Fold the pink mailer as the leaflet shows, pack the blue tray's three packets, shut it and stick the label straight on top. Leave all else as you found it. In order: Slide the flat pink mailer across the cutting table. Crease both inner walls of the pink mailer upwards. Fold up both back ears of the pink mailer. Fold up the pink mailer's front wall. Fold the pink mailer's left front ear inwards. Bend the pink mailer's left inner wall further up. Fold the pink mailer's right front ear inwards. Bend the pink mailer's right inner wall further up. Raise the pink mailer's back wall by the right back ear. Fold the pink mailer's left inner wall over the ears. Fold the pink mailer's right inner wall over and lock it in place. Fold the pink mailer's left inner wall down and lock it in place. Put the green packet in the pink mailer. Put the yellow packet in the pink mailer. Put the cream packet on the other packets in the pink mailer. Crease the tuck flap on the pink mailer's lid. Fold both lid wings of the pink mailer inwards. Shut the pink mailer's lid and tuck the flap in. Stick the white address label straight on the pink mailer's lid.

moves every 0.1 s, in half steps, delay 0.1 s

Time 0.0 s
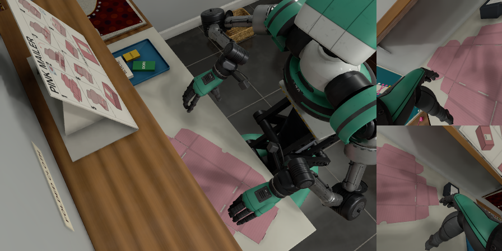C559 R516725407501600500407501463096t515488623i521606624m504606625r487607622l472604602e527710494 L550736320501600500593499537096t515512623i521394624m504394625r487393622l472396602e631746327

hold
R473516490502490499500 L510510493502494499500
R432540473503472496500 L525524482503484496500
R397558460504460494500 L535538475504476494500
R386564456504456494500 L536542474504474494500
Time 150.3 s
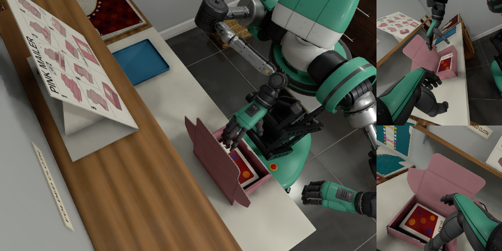C559 R551728372500597475415486449096t516484622i521610622m504612623r487613618l472611598e521677466 L602730324485598509586517452047t515484624i521422625m504422625r487422621l472419609e670739353

Rt499502501r500494503l500496503
Rl501497502
hold
R500498500l500499500 L500498500
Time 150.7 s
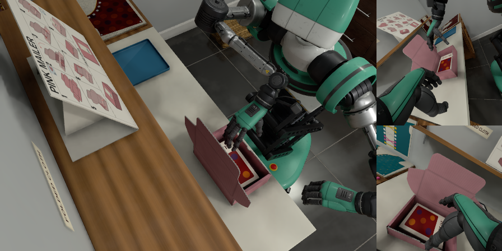C559 R551728372500597475415486449096t515488623i521602626m504607625r487607622l472604602e521677466 L602730324485598509586517452047t515484624i521422625m504422625r487422621l472419609e670739353

R500488500e495518498 L501488502e496496500
R503472501499500503500l499500500e492528497 L503474501e490484502
R502456504l500501500e495524498 L503456501498500501500e490468502
R504446503e502514499 L502446504e492456502
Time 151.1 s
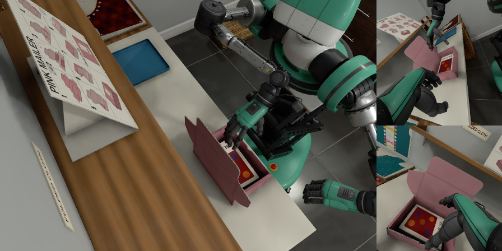C559 R551724372499597475416485448096t515488623i521601626m504607625r487607622l472604602e520680466 L602726324485598509586518452047t515484624i521422625m504422625r487422621l472419609e669738353

R501444502e504510500 L502442504e493452499
R500448500e510500502 L500448500e496452502
R499454498e511494504 L499454498e499452503
R499458498e511490504 L500458500e500454504
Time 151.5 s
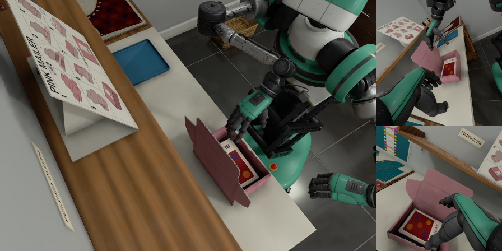C559 R551712373498597475416485449096t515488623i521601626m504607625r487607622l472605602e521681466 L602715324484598508586518452047t515484624i521422625m504422625r487422621l472419609e668728353

R500460500e511490504 L500458500e500456504
R500460500e512492503 L498460501e500456504
R500460500e514496502 L498458501e500456504
R497460499e516502501 L500458500e497456504
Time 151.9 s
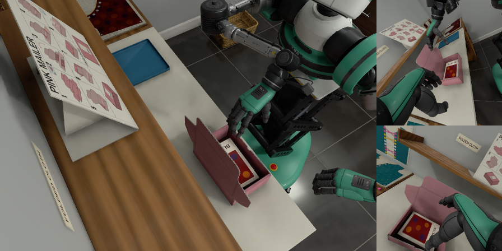C559 R551704372499597475415485449096t515488623i521601626m504607625r487607622l472605602e524679466 L602707324485598508586517452047t515484624i521422625m504422625r487422621l472419609e668719354

R497466499e518510500 L500464500e498458505
R500478500e520520500 L497478499e499468507
R500494500499500498500e516530497 L497494499502500499500e498484505
Re508524498 Le496498502
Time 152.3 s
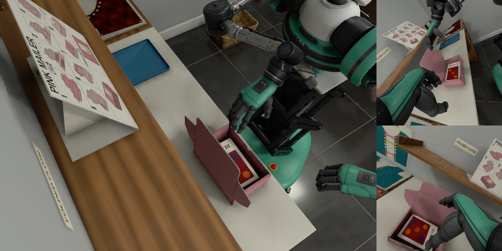C559 R551698372499597475415486449096t515488623i521601626m504607625r487607622l472605602e527680466 L602701324485598508586517452047t515484624i521422625m504422625r487422621l472419609e667711355

hold
hold
hold
hold
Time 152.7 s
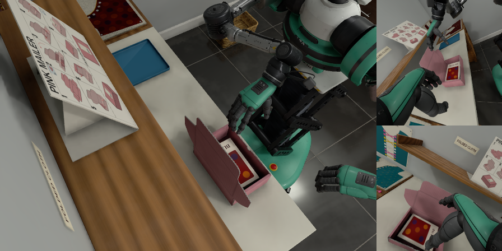C559 R550699372500597475415486449096t515488623i521601626m504607625r487607622l472605602e528684466 L602701324485598509586517452047t515484624i521422625m504422625r487422621l472419609e667711355

hold
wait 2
R499498503 L499498503 B500501500
R496498506 L496498506 B500502500
R494498507 L494498507 B500504500
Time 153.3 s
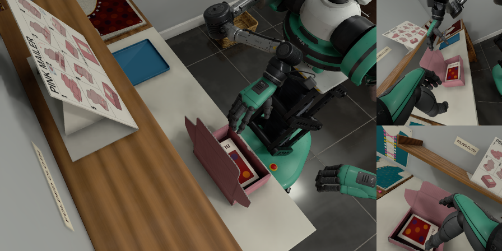C559 R550699372500597475415486449096t515488623i521601626m504607625r487607622l472605602e528684466 L602701324485598509586517452047t515484624i521422625m504422625r487422621l472419609e667710355

R493498508 L493498508 B499506501
R490498511 L490498511 B499508501
R490500516 L489500514 B499509501
R489500519 L486500518 B499510501
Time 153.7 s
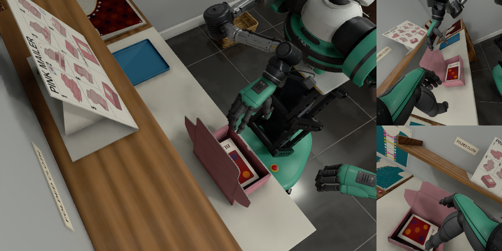C559 R550699372500597475415486448096t515488623i521601626m504607625r487607622l472605602e528684466 L602701324485598509586517452047t515484624i521422625m504422625r487422621l472419609e668711353

R483500521 L483500519 B499511501
R482498522 L482498522 B499513501
R481498525 L482498522500502500500 B499514501
R481500525 L480500523 B498515502
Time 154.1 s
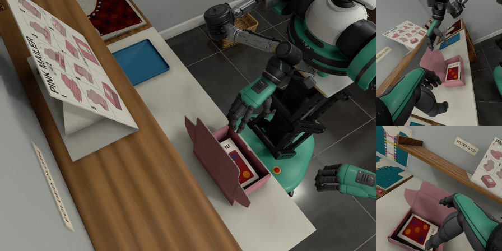C559 R550699373500597474416486448096t515488623i521601626m504607625r487607622l472605602e529685466 L601701325485598509586517453047t515484624i521422625m504422625r487422621l472419609e670712350

R482500526501502502500 L479500525 B498516502
R480498527 L478498528 B498517502
R478498528 L478498528 B499517501
R474500530 L475498527 B499517502
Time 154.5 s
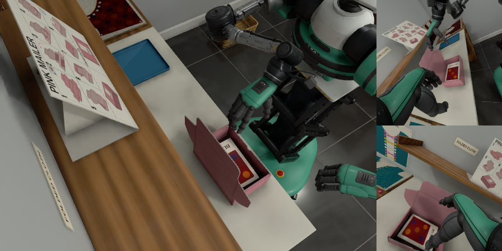C559 R551698372499597475416485448096t515488623i521601626m504607625r487607622l472605602e530686466 L602701324485599509586517452047t515484624i521422625m504422625r487422621l472419609e674713346

R475500532 L473498528500502500500 B499518502
R477498531502502499500 L474498530 B498518502
R479498530e487496533 L476500529 B498518501
R479498530 L478500528 B498517502
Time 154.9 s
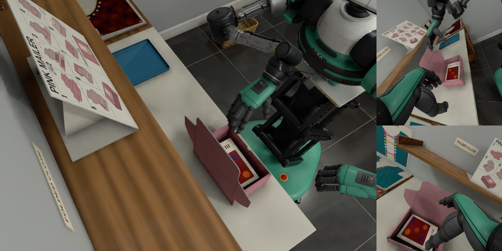C559 R550699372499597475416486448096t515488623i521601626m504607625r487607622l472605602e532688466 L601701324486599509586517452047t515484624i521422625m504422625r487422621l472419609e677713340

R477498531 L476498529 B498517502
R478498528 L476498529 B498516502
R477500526 L477498526 B499516501
R481500525500502500500 L481500525 B499515501
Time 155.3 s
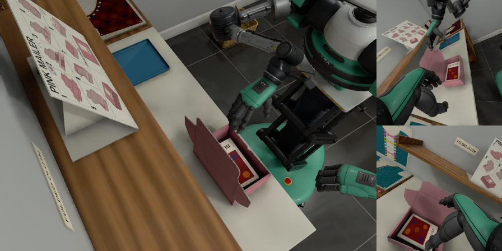C559 R550698372499597475416486448096t515488623i521601626m504607625r487607622l472605602e534687467 L601701324486599509586517452047t515484624i521422625m504422625r487422621l472419609e681714335

R482500524 L482500522500502500500 B499514501
R484500523 L483500521 B498513502
R483498521 L483496521 B499512502
R484498518 L484498518 B499511501
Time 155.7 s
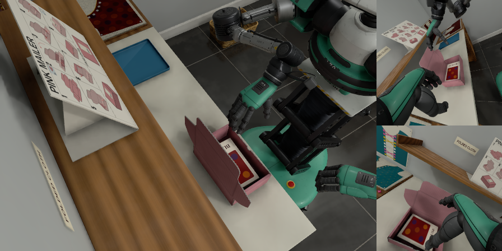C559 R550699372499597475415486449096t515488623i521601626m504607625r487607622l472605602e536688468 L602701324486599509586517452047t515484624i521422625m504422625r487422621l472419609e683714330

R487500515 L487500515 B499509500
R491500513 L490500511 B499507500
R494500512 L494498510 B500506501
R495498509 L494498507 B500504501
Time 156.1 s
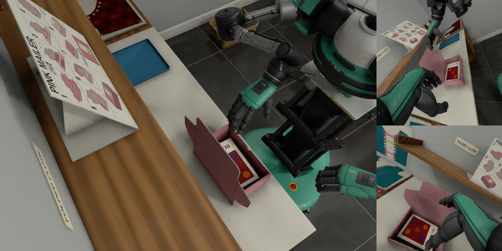C559 R550699372499597475415486449096t515488623i521601626m504607625r487607622l472605602e538689469 L602701324486599509586517452047t515484624i521422625m504422625r487422621l472419609e685713327

R495500504 L495500504 B500503500
hold
L499498503
hold
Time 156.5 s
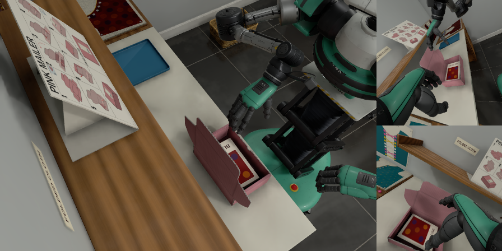C559 R550699372499597475415486448096t515488623i521601626m504607625r487607622l472605602e539689469 L602701324486599509586517452047t515484624i521422625m504422625r487422621l472419609e685713325

hold
hold
hold
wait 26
R495496498501500502500t500503501i500502499m500499500 L496500500502498499500m500501500
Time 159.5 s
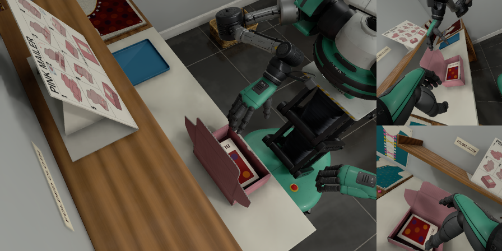C559 R550698372499597475415486449096t515488623i521601626m504607625r487607622l472605602e539689469 L601701324486599509586517452047t515484624i521422625m504422625r487422621l472419609e685713325

R469480486509500509500t500510501i500497500m500493500r500494500l500496503 L475504494514482498500t500494500i500506500m500506500r500506500l500506500
R442462470514498516500t500516501i500492500m500488500r500489500l500491505 L449510486528464493500t500489500i500510500m500510500r500510500l500511500
R423458459516498515500i500494499m500488500r500489500 L436514482536456492500t500499500i500501500m500499500r500505500l500506500
R416466453511498508500t500511500i500495498m500488500r500489500l500493503 L432514479536454492500t500501500i500501500m500501500l500501500
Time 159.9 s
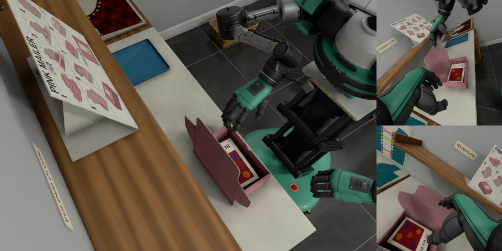C559 R543694368493598482417484447080t515501625i521594627m504597625r487598622l472599605e538685465 L595702322487597519593519469033t515477624i521429625m504429625r487429621l472427609e683714325

R413472451506500504500t500512500i500493499m500488500r500489500l500491503 L434514482537452494500t500497500i500504500m500504500r500502500l500502500
R419482454503500501500t500514500i500489500m500488500r500489500l500491502e504478471 L435514484537452494500t500496500i500505500m500505500
R445510468500500500500t500512500i500488500m500488500r500489500l500489501e503492483 L435514484537452494500t500496500m500504500
R474538482t500510500i500488500m500488500r500488500l500487500 L434514482537452494500t500499500m500501500
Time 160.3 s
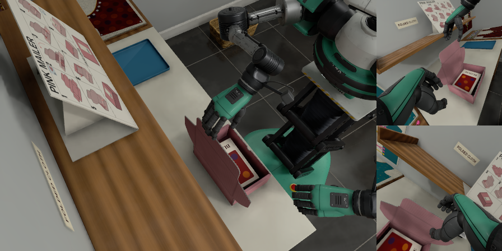C559 R526689359491599487417485446052t515516624i521583626m504582625r487584622l472587609e539679458 L582705319483591538598517505030t515476624i521432625m504431625r487432621l472430609e677715325

R493558490t500509500i500488500m500488500r500488500l500487500 L435514484536452492500
R497556493t500498500i500499500m500499500r500493500l500493500 L435514484536452492500
R498536496t500499500i500499500m500500499r500493500l500494500 L437514483536452492500m500501500
Rt500502500i500495500m500496500r500496500 L442512485533456495500t500499500
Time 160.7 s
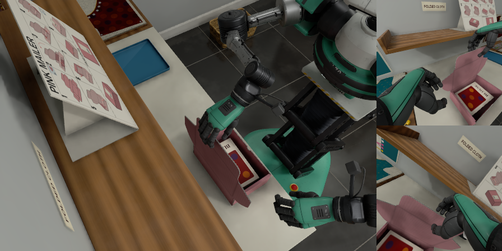C559 R524700357491599486417485446036t515522625i521574626m504572625r487571622l472573609e540683458 L568708316473581553592505540028t515476624i521432625m504432625r487432621l472430609e671717326

Rt500501499i500497499m500498500 L463508491522472496500
Rt500501500i500499500 L484504499508488498500
Ri500499500m500501500 L498500501i500501500
Rt500502500m500499500 Lt500499500
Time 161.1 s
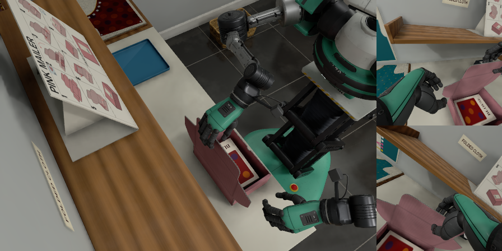C559 R524700357491599486417485446033t515523624i521571625m504571625r487568622l472570609e540684458 L562709315465574557584497555027t515475624i521432625m504433625r487432621l472430609e666718327

hold
R500500500t500503500i500498500m500498500
Rt500501500i500499500m500501500
Rt500501500m500501500 L503498501
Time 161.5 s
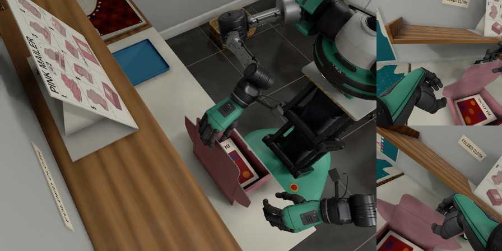C559 R524700357491599486417485446028t515525624i521568625m504569625r487568622l472570609e540684458 L562709315465574557584497555026t515474624i521433625m504433625r487432621l472430609e666718327

Rt500501500i500499500m500500501
Rm500499500
hold
Rm500498500
hold
Rt500504500i500495500m500495500r500494500l500495500
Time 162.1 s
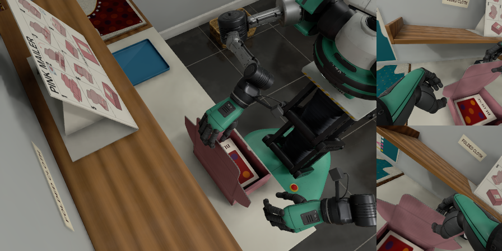C559 R524700357491599486417485446026t515526624i521567625m504568625r487568622l472570609e540684458 L562709315465574557584497555026t515474624i521433625m504433625r487432621l472430609e666718327

Rm500494500
Rt500504500i500495500m500494500r500494500l500495500
Rt500504500i500495500m500495500r500494500l500495500
Rt499504500i500495500m500494500r500494500l500495500
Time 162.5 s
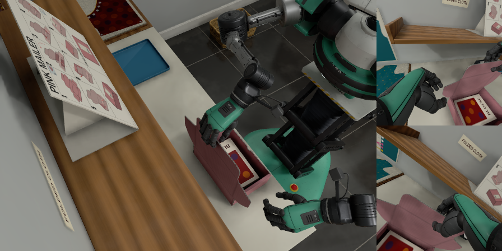C559 R524700357491599486417485446016t516531624i521562625m504562626r487561622l472565609e540684458 L562709315465574557584497555026t515474624i521433625m504433625r487432621l472430609e666718327

Rt499504500i500494500m500494500r500494500l500495500
Rt500504500i500494500m500494500r500494499l500495500
Rt500504500i500494500m500494500r500494499l500495500
Rt500505500i500495500m500495500l500495500
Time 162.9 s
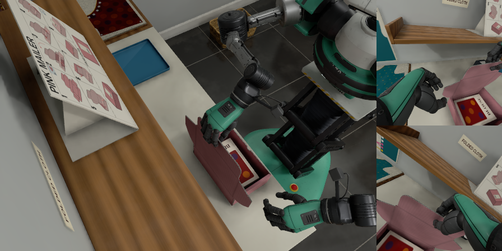C559 R524700357491599486417485446004t515535624i521555626m504554626r487554622l472558609e540684458 L562709315465574557584497555026t515474624i521433625m504433625r487432621l472430609e666718327

Rt500505500r500499500l500496500
Rt501512496i500493497m500497498r501498499l500493500
Rt503524489i499487494m501494496r501496499
Rt505534482i498482491m501491494r501495498l501498499
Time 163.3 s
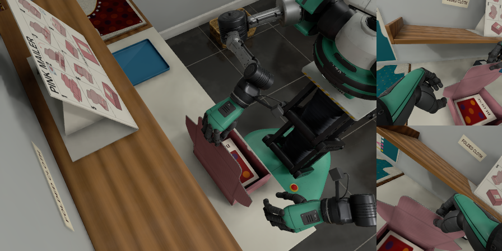C559 R524700357491599486418485446000t515537625i521551626m504551626r488552622l472552610e540684458 L562709315465574557584497555026t515474624i521433625m504433625r487432621l472430609e666718327

Rl502497499
Ri498480490m500490495
Rt503532483l500499500
hold
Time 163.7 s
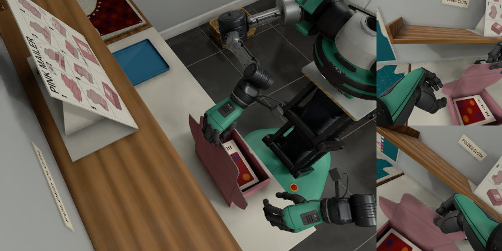C559 R524701357491599486418485446000t516539624i521551626m503550625r488550621l473550609e540684458 L562709315465574557584497555026t515474624i521433625m504433625r487432621l472430609e666718327

Rm502491495
R503500501494500507500
R508504503487500519500
R514508507481500529500
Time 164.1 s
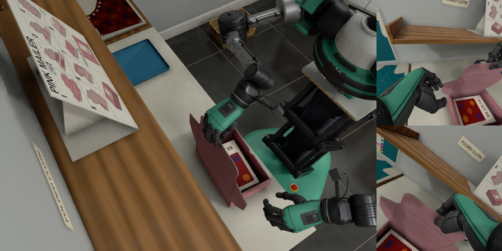C559 R524701357488598484418481446000t515539624i520552626m504550625r488550621l472550609e540684459 L562709315465574557584497555026t515474624i521433625m504433625r487432621l472430609e666718327

R516510510479500534500
R516514510477500535500e499522536
R513516509477500535500
R513520509476502533500
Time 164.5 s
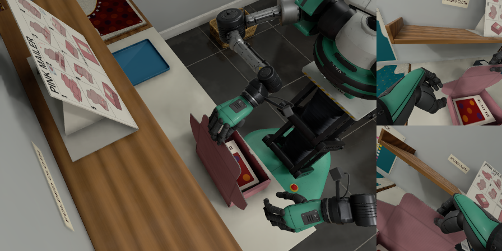C559 R526701358466589469426454450000t515540624i520552626m504551625r488550621l472551609e539688466 L562709315465574557584498555026t515474624i521433625m504433625r487432621l472430609e666718327

R513522509478502533500
R511526508478502533500t503531484l501497499
R508528507476500533500
R508532507476500533500e509530518
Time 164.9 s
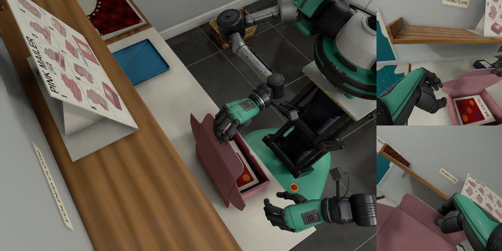C559 R529702359447572456440431460000t515541623i520553626m504551625r488550621l472551609e540694471 L562709315465574557584498555026t515474624i521433625m504433625r487432621l472430609e666718327

R506532508477502535500t503530485i499477489e510528513
R503534507477502535500e512530507
R503536505478502533500e513532505
R502536504478500533500e513532498
